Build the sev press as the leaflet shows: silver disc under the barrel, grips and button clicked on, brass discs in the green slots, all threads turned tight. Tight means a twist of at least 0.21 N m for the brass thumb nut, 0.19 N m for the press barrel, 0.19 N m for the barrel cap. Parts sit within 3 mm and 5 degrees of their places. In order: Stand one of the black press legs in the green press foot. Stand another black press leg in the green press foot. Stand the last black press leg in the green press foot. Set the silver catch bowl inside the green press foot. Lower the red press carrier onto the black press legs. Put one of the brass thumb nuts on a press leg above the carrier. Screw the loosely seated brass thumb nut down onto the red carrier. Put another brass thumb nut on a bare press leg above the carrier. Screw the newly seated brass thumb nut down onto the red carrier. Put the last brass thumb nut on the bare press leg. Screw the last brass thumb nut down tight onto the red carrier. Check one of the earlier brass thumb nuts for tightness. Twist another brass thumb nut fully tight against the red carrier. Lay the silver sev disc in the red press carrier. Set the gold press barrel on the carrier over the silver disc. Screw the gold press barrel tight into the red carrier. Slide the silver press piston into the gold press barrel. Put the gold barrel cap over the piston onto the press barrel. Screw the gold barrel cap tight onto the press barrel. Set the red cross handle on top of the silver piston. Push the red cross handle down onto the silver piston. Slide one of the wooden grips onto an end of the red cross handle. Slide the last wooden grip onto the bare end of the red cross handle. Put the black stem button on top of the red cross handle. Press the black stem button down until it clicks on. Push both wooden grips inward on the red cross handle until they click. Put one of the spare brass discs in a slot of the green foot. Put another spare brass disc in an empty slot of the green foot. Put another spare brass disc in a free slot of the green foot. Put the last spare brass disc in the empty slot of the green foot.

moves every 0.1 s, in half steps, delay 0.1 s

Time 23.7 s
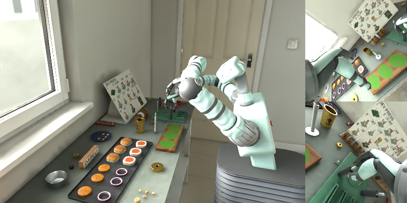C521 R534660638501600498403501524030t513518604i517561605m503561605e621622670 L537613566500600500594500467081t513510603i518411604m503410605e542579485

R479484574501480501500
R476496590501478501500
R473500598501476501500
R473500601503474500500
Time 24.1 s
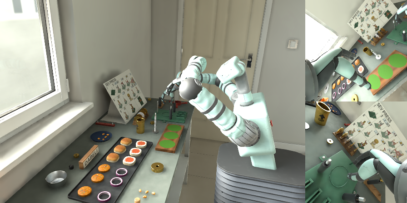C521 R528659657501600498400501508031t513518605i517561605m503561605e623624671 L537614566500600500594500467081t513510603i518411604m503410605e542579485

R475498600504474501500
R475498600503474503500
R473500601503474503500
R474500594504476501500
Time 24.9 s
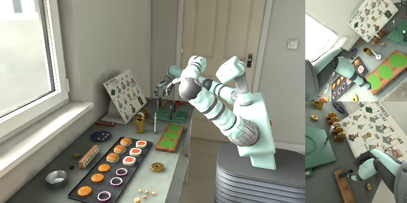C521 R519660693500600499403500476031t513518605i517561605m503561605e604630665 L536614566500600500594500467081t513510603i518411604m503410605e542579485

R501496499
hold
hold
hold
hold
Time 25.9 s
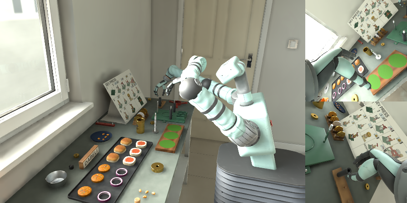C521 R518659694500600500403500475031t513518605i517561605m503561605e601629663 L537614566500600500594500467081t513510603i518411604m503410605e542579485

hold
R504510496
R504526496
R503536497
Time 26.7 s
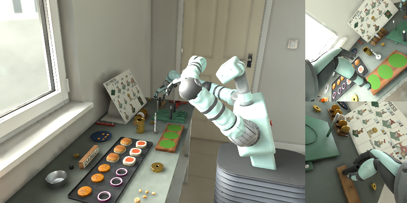C521 R519670694500600500403500475031t513518605i517561605m503561605e602635664 L537614566500600500594500467081t513510603i518411604m503410605e542579485

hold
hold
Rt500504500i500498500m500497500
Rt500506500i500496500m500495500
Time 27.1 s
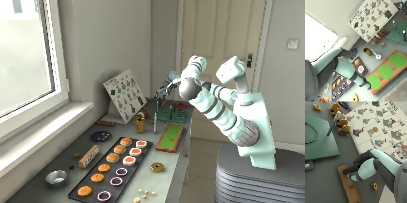C521 R519671694500600500403500475030t513519605i517561605m503561605e602635664 L537614566500600500594500467081t513510603i518411604m503410605e542579485

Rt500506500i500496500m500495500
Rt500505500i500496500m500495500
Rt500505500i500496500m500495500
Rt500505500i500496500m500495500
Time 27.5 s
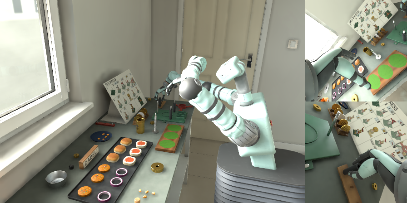C521 R519671694500600500403500475017t513525605i517556605m503554605e602635664 L537614566500600500594500467081t513510603i518411604m503410605e542579485

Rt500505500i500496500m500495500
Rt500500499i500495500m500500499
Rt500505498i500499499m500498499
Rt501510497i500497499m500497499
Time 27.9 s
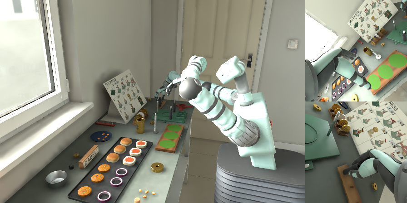C521 R519671694500600500403500475015t513526605i517553605m503553605e602635664 L537614566500600500594500467081t513510603i518411604m503410605e542579485

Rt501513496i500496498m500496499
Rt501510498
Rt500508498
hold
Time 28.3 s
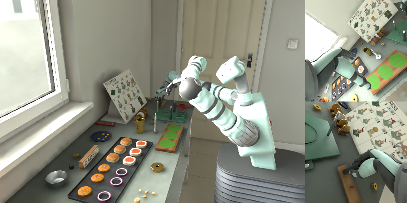C521 R519671694500600500403500475013t513528605i518554605m503552606e602635664 L537614566500600500594500467081t513510603i518411604m503410605e542579485

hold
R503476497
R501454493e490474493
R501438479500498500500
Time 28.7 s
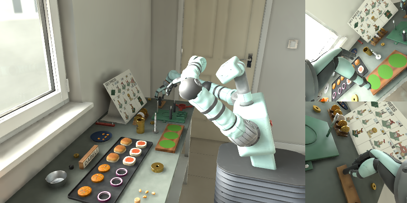C521 R518666694500600500403500474013t513528605i518554605m503552606e602632664 L537614566500600500594500467081t513510603i518411604m503410605e542579485

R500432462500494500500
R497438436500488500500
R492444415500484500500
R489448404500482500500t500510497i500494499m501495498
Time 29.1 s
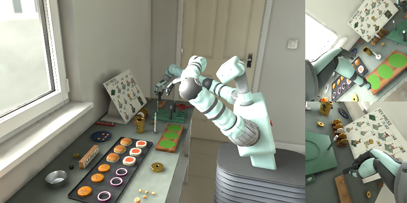C521 R517653682500600500406500467013t513528605i518554605m503552606e604627665 L537614566500600500594500467081t513510603i518411604m503410605e542579485

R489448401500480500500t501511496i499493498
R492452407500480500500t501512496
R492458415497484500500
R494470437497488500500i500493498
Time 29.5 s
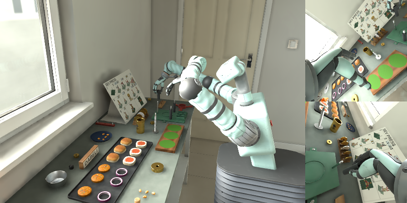C521 R515645664500600501410500455012t513528604i517553605m504552606e603625664 L537614566500600500594500467081t513510603i518411604m503410605e542579485

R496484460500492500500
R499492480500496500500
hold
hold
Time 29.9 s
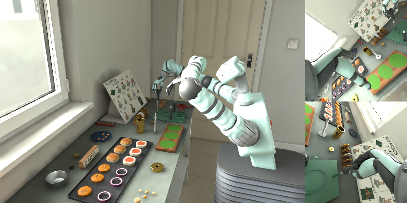C521 R513642657500600500413500451012t513528604i518553605m504552606e600624663 L537614566500600500594500467081t513510603i518411604m503410605e542579485

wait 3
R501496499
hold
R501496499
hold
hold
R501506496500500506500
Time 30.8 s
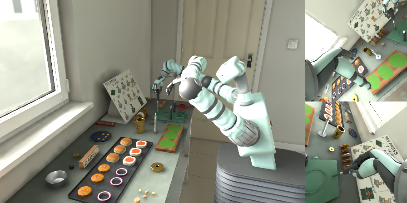C521 R513642657500600500413500451012t513528604i518553605m504552606e600624662 L537614566500600500594500467081t513510603i518411604m503410605e542579485

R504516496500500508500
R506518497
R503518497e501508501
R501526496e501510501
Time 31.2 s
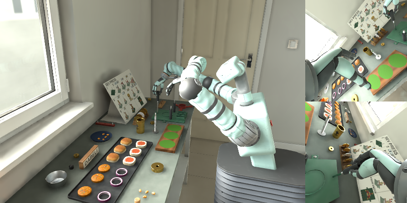C521 R513645657496600500413497451012t513528604i518553605m504552606e603626664 L537614566500600500594500467081t513510603i518411604m503410605e542579485

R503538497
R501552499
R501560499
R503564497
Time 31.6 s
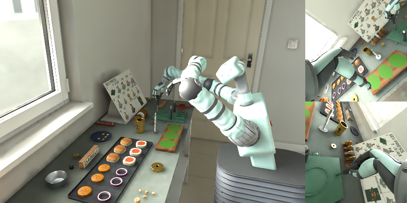C521 R513655657496600500413497451012t513528604i518553605m504552606e605630665 L537614566500600500594500467081t513510603i518411604m503410605e542579485

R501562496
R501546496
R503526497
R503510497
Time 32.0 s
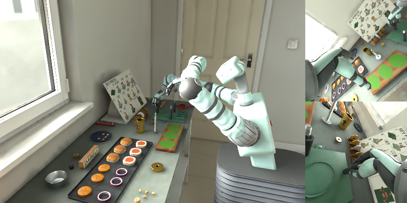C521 R513669657497600500413497451012t513528604i518553605m504552606e606637666 L537614566500600500594500467081t513510603i518411604m503410605e542579485

hold
hold
hold
Rt501506499i499496499m500497499
Rt499500500i500499500m500500501
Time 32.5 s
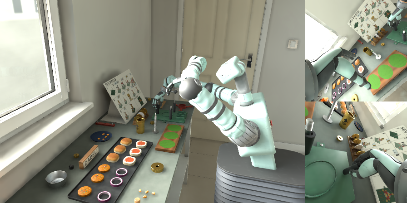C521 R513670657496600500413497451013t513528605i518553605m504552606e606637666 L537614566500600500594500467081t513510603i518411604m503410605e542579485

Rt500499500i500501500m500501500
Rt500499500i500502500m500502500
R501498499t500498500i500503500m500502500
Rt500498500i500503500m500503500
Rt500493500i500506500m500506500
Ri500504500m500505499
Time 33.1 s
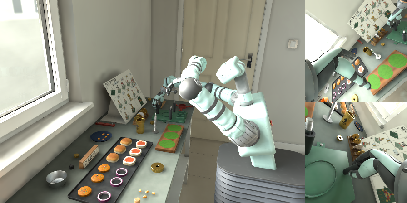C521 R513670657496600500413497451019t513525605i518557605m504556606e606637666 L537614566500600500594500467081t513510603i518411604m503410605e542579485

Ri500501500
hold
hold
hold
R501476499
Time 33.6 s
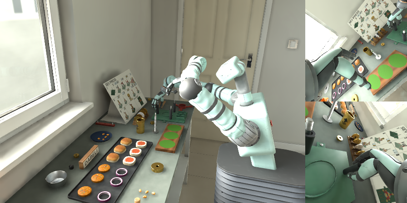C521 R513670657496600500413497451028t513519605i518559605m503560605e606637666 L537614566500600500594500467081t513510603i518411604m503410605e542579485

R503454497t500504500i500498500m500497500
R501432496t500505500i500495500m500495500
R501420496
R495432487503496497500t500504499i500498500m500499500
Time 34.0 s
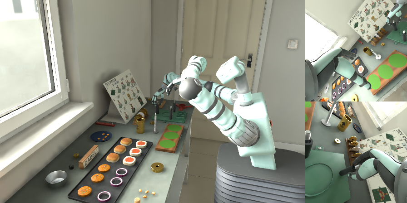C521 R513659657496600500413497451021t513523605i518556605m503557605e605632665 L537613566500600500594500467081t513510603i518411604m503410605e542579485

R487458479505492494500t501508498i499496499m500498499
R478486465508488488500t500500499i499500500m500499500
R469506451512484484500t500498500
R460520443516480480500t499496501i500501501
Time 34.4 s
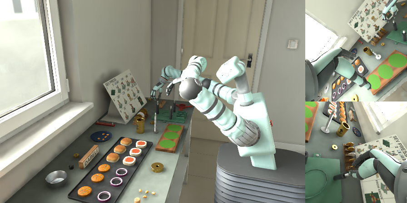C521 R510653652503600504417505445015t513527603i517554605m504555605e594628659 L537614566500600500595500467081t513510603i518411604m503410605e542579485

R459528439518478478500
R461530439516478480500
R466526446514480483500
R476518461510486487500
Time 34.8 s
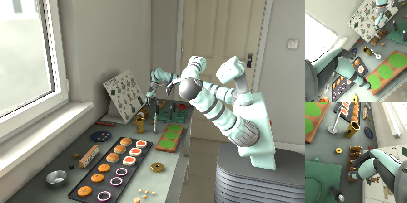C521 R501660640517597518429525434018t513524604i517554606m504555605e577627643 L536614566500600500594500467081t513510603i518411604m503410605e542579485

R488508475507492493500
R498502487
hold
hold
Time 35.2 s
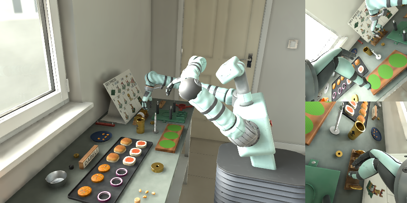C521 R498662636521595522434531431018t512524604i517554606m504555605e573626638 L537614565500600500594500467081t513510603i518411604m503410605e542579485

hold
hold
hold
hold
R507496498
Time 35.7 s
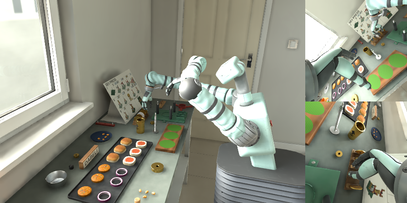C521 R498662636521595522434531431018t512524604i517554606m504555605e573626638 L537614565500600500594500467081t513510603i518411604m503410605e542579485

hold
hold
hold
B501502501
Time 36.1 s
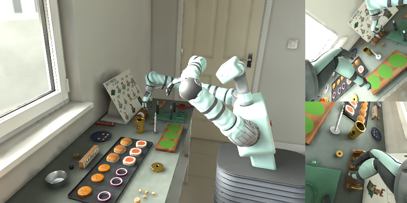C521 R498662636521595522434531431018t512524604i517554606m504555605e574626639 L537614566500600500594500467081t513510603i518411604m503410605e542579485

B504507505
B509514510
B514522516
B519529522
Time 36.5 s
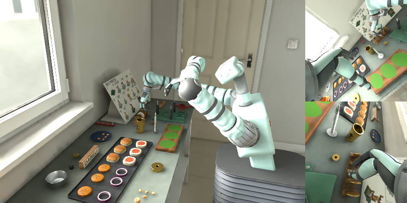C521 R490662628520595523436530429018t512524604i517554606m504555605e565626632 L531613559500600499595500470081t513510603i518411604m503410605e538579478

B522536526
B526542530
B529547534
B531551537
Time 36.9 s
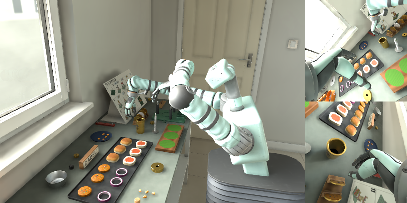C521 R469662603518595524442530425018t512524604i517554606m504555605e548626617 L515613538500600500597500478081t513510603i518411604m503410605e530579461

B532554540
B534557542
B535559542
B536560543
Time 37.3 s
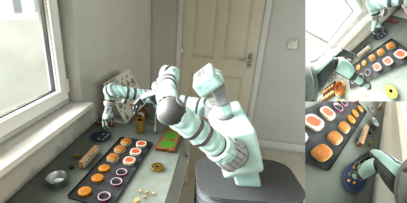C521 R440662562515595526451531418018t512524604i517554606m504555605e517626586 L494614502500600500599500490081t513510603i518411604m503410605e519579430

B535559542
B534556541
B533553539
B531550537
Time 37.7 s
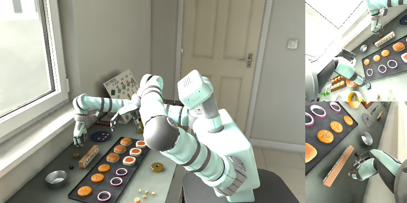C521 R413662510512595529464531412018t512524604i517554606m504555605e483626541 L474614458500600500600500504081t513510603i518411604m503410605e509579386

B528546533
B524541529
B521535525
B517528521
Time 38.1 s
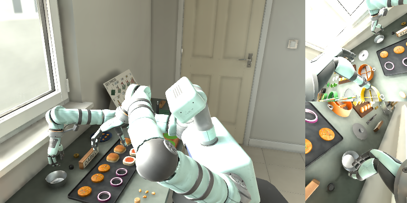C521 R400662474509595530472531409018t512524604i517554606m504555605e466626511 L466614428500600500599500513081t513510603i518411604m503410605e507579360

B513520515
B508512509
B504505504
hold
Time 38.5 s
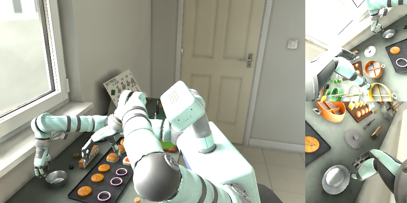C521 R396662462508595530475531408018t512524604i517554606m504555605e462626502 L463614418500600500599500516081t513510603i518411604m503410605e506579351

hold
hold
hold
hold
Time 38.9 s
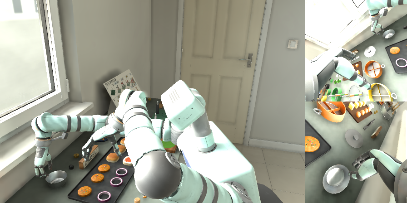C521 R396662462508595530475531408018t512524604i517554606m504555605e461626501 L463614419500600500599500516081t513510603i518411604m503410605e506579351

hold
hold
R509516503
R511538503
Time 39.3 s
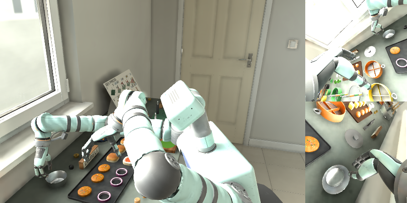C521 R396662462508595530475531408018t512524604i517554606m504555605e461626501 L463613419500600500599500516081t513510603i518411604m503410605e506579351

R510556501
R508560500
R507548501500502500500
R504532501
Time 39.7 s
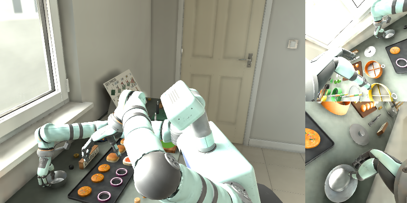C521 R397676462508595530474531408018t512524604i517554606m504555605e462635505 L463614419500600500599500516081t513510603i518411604m503410605e506579351

R504514501
hold
hold
Rt500503500i500495499m500498500
Rt500505500i500493499m500495500
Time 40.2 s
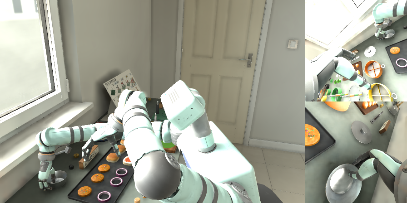C521 R397678463508595530474531408018t512524604i517554606m504555605e462636506 L463613419500600500599500516081t513510603i518411604m503410605e506579351

Rt500505500
Rt500505500i500496500m500495500
Rt500505500i500496500m500495500
Rt500504500i500496500m500495500
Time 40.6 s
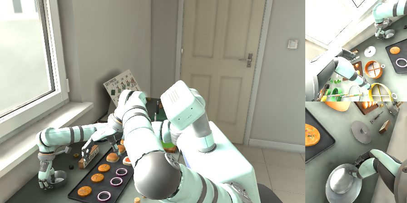C521 R397678463508595530474531408006t513529605i517547605m504549605e462636506 L463614419500600500599500516081t513510603i518411604m503410605e506579351

Rt500505500i500495500m500495500
Rt500502500i500499500m500495500
Rt501506498i500497498m500499499
Rt501512495i500493496m500498498
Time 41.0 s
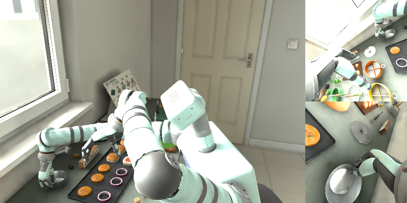C521 R397678463508595530474531408000t513532605i517545606m503544606e462636506 L463614419500600500599500516081t513510603i518411604m503410605e506579351

Rt502517493i499490495m500497497
Rt501515494
Ri499490496m500495498
hold
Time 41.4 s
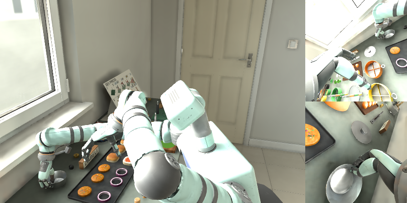C521 R397678463508595530474531408000t513534604i517544605m503545605e462636506 L463614419500600500599500516081t513510603i518411604m503410605e506579351

hold
R504480498
R506462500
R514450508500496500500
R527444518500490500500
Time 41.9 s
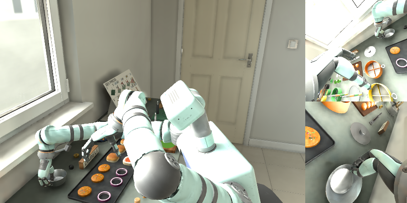C521 R398673463508595529474531408000t512534604i517544605m503544605e462633507 L463614419500600500599500516081t513510603i518411604m503410605e506579351

R546446530500482500500
R562450542500476500500
R571452550501474499500
R571452550501474499500
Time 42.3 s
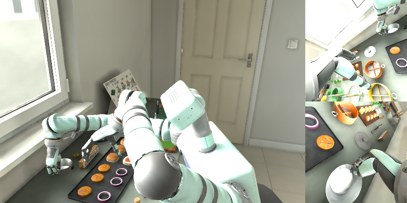C521 R408663470503595530488531406000t512534604i517544605m503544605e466630522 L463614419500600500599500516081t513510603i518411604m503410605e506579351

R564456546500474497500
R555460538500478497500
R540470527500484497500
R526482516500490497500
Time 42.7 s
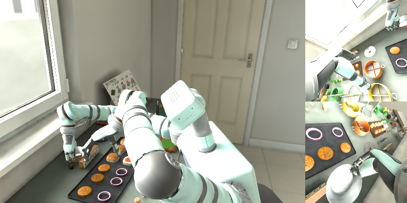C521 R421654479497595531504531405000t512534604i517544605m503544605e472626533 L463614419500600500599500516081t513510603i518411604m503410605e506579351

R513490507
hold
hold
hold
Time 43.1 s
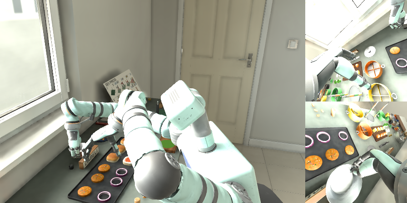C521 R423653481497595531508531405000t512534604i517544605m503544605e473625534 L463614419500600500599500516081t513510603i518411604m503410605e506579351

hold
R503496497
R501496496
hold
hold
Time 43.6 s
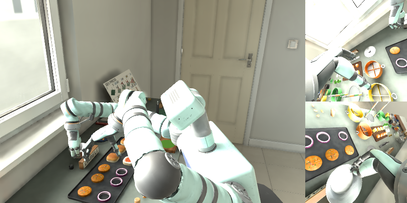C521 R423653481498595531508531405000t512534604i517544605m503544605e472625533 L463614419500600500599500516081t513510603i518411604m503410605e506579351

hold
B500499498
R503496500 B500495490
B500490480
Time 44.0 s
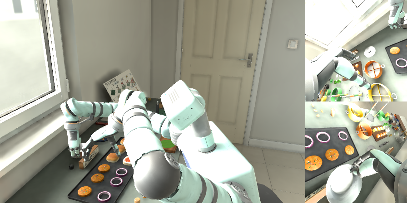C521 R423653483498595531506531405000t512534604i517544605m503544605e473625536 L463614420500600500599500515081t513510603i518411604m503410605e505579352

B500485470
B499480460
B499475450
B499471442
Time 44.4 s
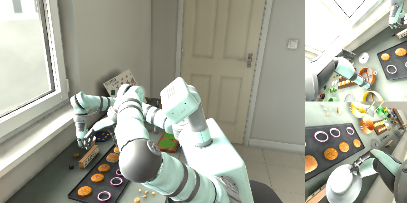C521 R427653505501595531497531405000t512534604i517544605m503544605e480625549 L461614439500600500600500505081t513510603i518411604m503410605e498579364

B499468435
B498466430
B497464426
B497462423
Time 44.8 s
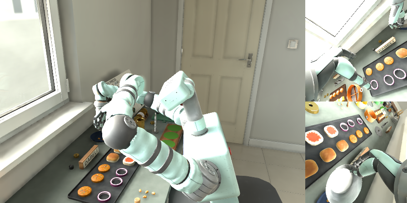C521 R442653549507595530478531407000t512534604i517544605m503544605e502625580 L461614477500600500599500485081t513510603i518411604m503410605e483579395

B498461421
B498461421
B498463424
B498465427
